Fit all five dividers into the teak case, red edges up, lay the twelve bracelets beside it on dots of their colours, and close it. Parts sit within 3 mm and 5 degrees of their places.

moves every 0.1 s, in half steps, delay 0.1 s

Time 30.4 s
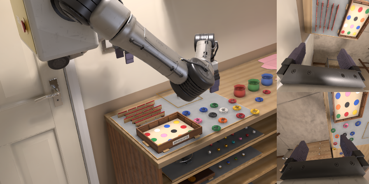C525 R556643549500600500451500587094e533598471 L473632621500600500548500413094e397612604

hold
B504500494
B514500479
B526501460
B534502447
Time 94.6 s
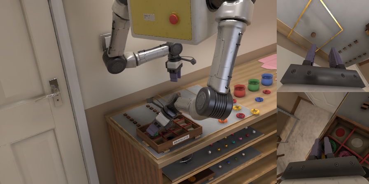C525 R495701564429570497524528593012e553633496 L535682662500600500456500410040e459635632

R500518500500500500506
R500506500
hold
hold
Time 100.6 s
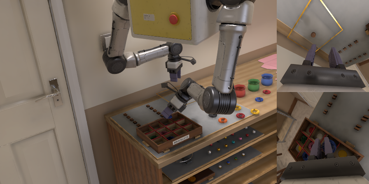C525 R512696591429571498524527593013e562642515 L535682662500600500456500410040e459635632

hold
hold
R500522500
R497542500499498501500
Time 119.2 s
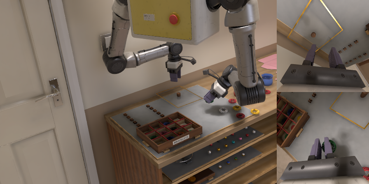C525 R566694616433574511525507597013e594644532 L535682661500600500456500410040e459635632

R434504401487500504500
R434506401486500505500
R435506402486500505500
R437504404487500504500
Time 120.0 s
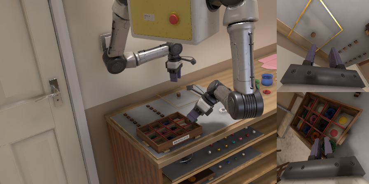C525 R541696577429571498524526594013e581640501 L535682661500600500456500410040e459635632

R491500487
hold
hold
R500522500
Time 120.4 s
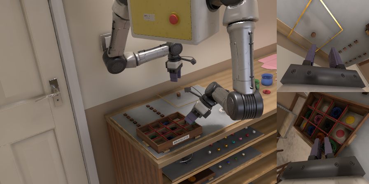C525 R539696574429571497524527593013e580638498 L535682662500600500456500410040e459635632

R500540500
R500544500
R501532501500502500510
R503518500500500500505
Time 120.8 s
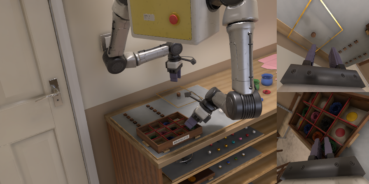C525 R539703574429570497524528593013e579639500 L535682662500600500456500410040e459635632

R500506500
hold
hold
R500500500
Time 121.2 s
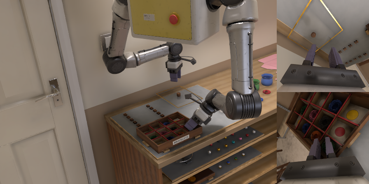C525 R539705574429570497523528593018e579640500 L535682661500600500456500410040e459635632

hold
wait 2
R501466501
R508436506501500499500
R533436524506500497500
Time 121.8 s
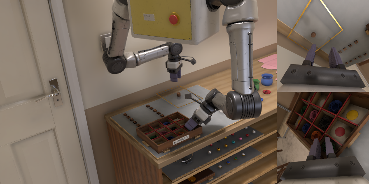C525 R539702574429570497523528593018e579639500 L535682662500600500456500410040e459635632

R560460545510500496500
R581482562513500496500
R585496563514500495500
R583504562514500495500
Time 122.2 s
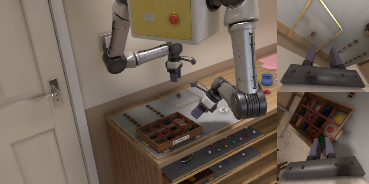C525 R549693582431572501524521595018e585640502 L535682662500600500456500410040e459635632

R583506562514500498500
R585508563514500498500
R585512563516500496500
R581518562514500495500
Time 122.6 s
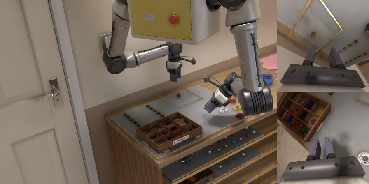C525 R566694595432573509524511596018e594642511 L535682662500600500456500410040e459635632

R575524556513500496500
R559534544510500499500
R540540529507500499500
R518528514
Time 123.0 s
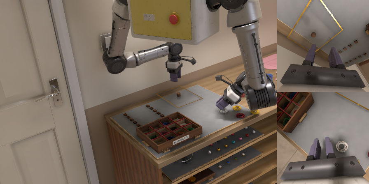C525 R582699606434573515524501597018e601642521 L535682662500600500456500410040e459635632

hold
hold
hold
hold
R504506531
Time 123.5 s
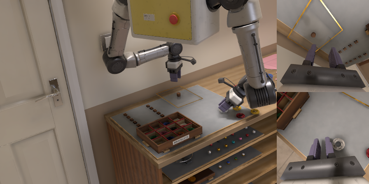C525 R584702608434573517524500597018e601642524 L535682661500600500456500410040e459635632

R510514559
R509528554
R503540521500502500489
R499532499
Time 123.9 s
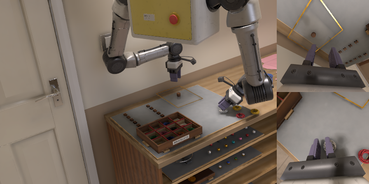C525 R586705617434573517524500597018e602643533 L535681662500600500456500410040e459635632

R500512497500500500500
hold
R500500500
hold
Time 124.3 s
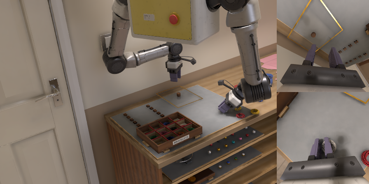C525 R586709616434573517525500597013e601643535 L535682662500600500456500410040e459635632

hold
hold
hold
R493464498
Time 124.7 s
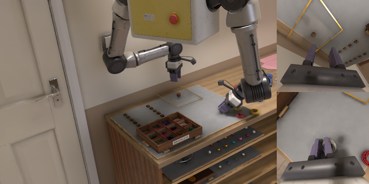C525 R586709616434573517525500597013e601643535 L535682662500600500456500410040e459635632

R480430493497500500500e509498465
R453424481494500500500e495500456
R422440468493498501500
R397464461491498502500
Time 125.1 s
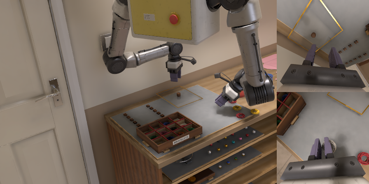C525 R579697614434574515525502597013e601643529 L535682662500600500456500410040e459635632

R392484458490500504500
R392496458490500504500
R390502459491500502500
R390504459491500502500
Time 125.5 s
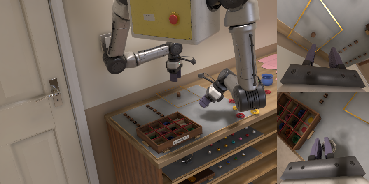C525 R557694605433573510524509597013e591644521 L535682661500600500456500410040e459635632

R390504459490500504500
R392504458489500502500
R392504458489500502500
R392504458490500504500
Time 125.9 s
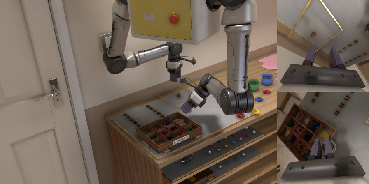C525 R534695597432573505524517596013e578644516 L535682662500600500456500410040e459635632

R392504458490500504500
R393504460491500502500
R397502461491500502500
R408502465491500502500e454488491
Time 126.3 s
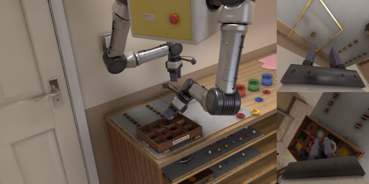C525 R512696589430571500524523594013e565641512 L535682662500600500456500410040e459635632

R428502471494500503500
R461502484
R486500494499500501500
hold
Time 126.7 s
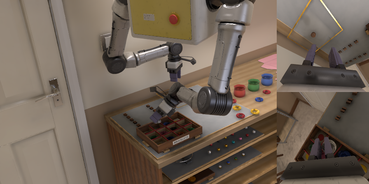C525 R499696584429570497523527593013e557639511 L534682661500600500456500410040e459635632

R501500501
R500504500
R501520501
R501538501
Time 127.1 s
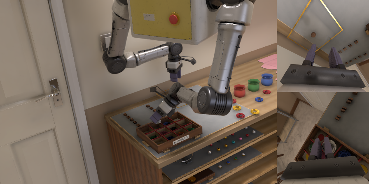C525 R499697584429570497523528593013e557639511 L535682661500600500456500410040e459635632

R503542503500502500500
R501534501500502500510
R500518500500500500505
hold
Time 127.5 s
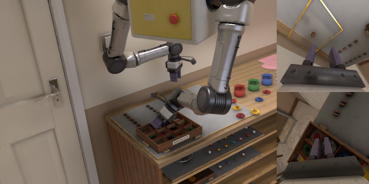C525 R500704584429570497524528593014e557640514 L535682661500600500456500410040e459635632

hold
hold
hold
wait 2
R504464499
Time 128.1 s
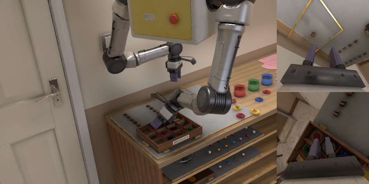C525 R500705584429570497524528593018e557640514 L535682662500600500456500410040e459635632

R514430501501500499500
R551434502504500499500
R587462507506500497500e555508477
R614486510507500496500
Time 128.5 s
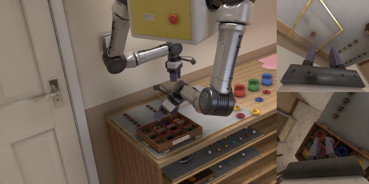C525 R506694584429571498524526594018e559639510 L534682661500600500456500410040e459635632

R620498510510500496500
R616504508509500498500
R616504508509498498500
R617502510509498498500
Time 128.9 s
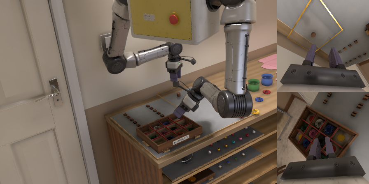C525 R530693586431572503524519595018e573641506 L535682661500600500456500410040e459636632

R617502510509500498500
R616504508509500498500
R616504508509500498500
R617504510509500498500
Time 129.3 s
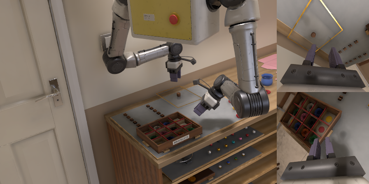C525 R554694588432573507524513596018e587641505 L535682661500600500456500410040e459636632

R616504508510500499500
R616508508510500499500
R616510508509500498500
R613516508509500498500
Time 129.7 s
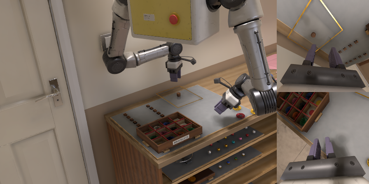C525 R578695590433573512524506597018e601639505 L535682661500600500456500410040e459636632

R607522508509500498500
R586532505507500499500
R559538506
R528528501
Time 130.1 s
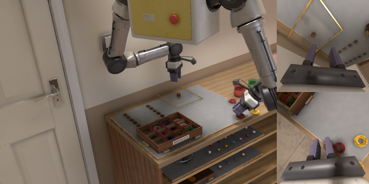C525 R599700591434573516524501597018e610637509 L535682661500600500456500410040e459636632

R510512502
hold
hold
R499500499501500499500
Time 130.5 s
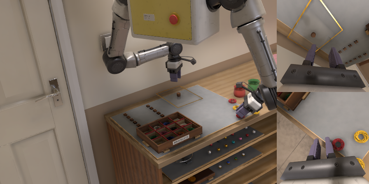C525 R601703591434573516524501597018e612637511 L535682661500600500456500410040e459636632

R499500499
R504504516
R509510546
R510520556500502500500
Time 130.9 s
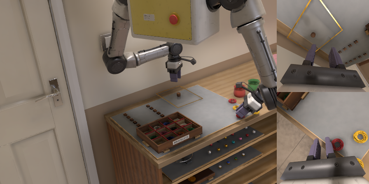C525 R601703593434573517524500597018e611638512 L535682661500600500456500410040e459636632

R506534533
R501536507500500500489
R500522497
hold
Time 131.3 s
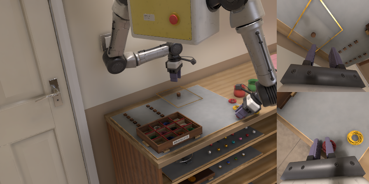C525 R602709599434573517525500597018e611639521 L535682661500600500456500410040e459636632

hold
hold
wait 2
R493464498
R480428496497500500500
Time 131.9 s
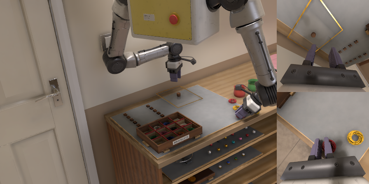C525 R602709599434573517525500597012e611639521 L535682662500600500456500410040e459636632

R450422489496500501500
R417440483494500503500
R389464479494500503500
R382482477491500502500
